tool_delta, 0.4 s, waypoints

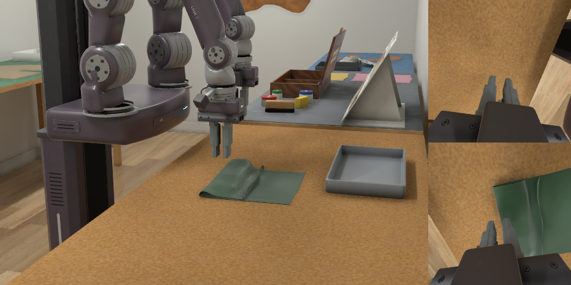R 14 356 1308, 0 100 0, 95 0 -32, 16. L 65 320 1586, 0 100 1, -95 -1 31, 15. Base. Camera 413, 0 25 97, 100 1 0

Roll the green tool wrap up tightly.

R500500514500500499500 L500500500
